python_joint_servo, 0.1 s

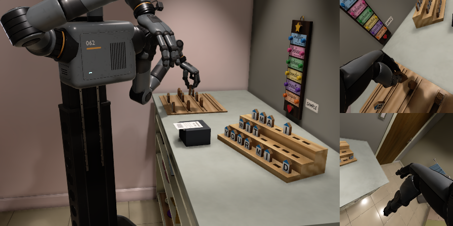R joints 91 55 -52 105 -108 97 -114, 506 -20 1239, 0 0 -100, 100 0 0, 96, tips 17 -13 122, 29 106 123, 6 107 125, -18 107 121. L joints -17 2 105 126 55 -109 -46, -32 588 966, 0 1 -100, -84 -55 0, 7, tips 17 -36 123, 25 -60 124, 6 -60 124, -13 -42 57. Torso joints 712. Base. Camera 1327 -651 1400, -74 60 -30, 63 78 -1
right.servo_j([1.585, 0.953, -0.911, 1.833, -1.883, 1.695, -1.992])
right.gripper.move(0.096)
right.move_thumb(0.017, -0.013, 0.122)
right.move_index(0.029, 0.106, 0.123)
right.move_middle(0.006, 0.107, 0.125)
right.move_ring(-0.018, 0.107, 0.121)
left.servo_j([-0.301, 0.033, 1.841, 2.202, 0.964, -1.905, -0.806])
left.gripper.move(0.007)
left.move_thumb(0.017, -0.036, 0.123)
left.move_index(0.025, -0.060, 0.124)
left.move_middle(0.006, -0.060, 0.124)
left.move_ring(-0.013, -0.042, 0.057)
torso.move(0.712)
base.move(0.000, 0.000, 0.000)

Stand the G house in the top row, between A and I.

left.servo_j([-0.412, 0.067, 1.670, 2.229, 1.088, -1.862, -0.737])
left.gripper.move(0.000)
left.move_thumb(0.020, -0.062, 0.112)
left.move_index(0.024, -0.047, 0.120)
left.move_middle(0.006, -0.047, 0.119)
left.move_ring(-0.013, -0.042, 0.056)
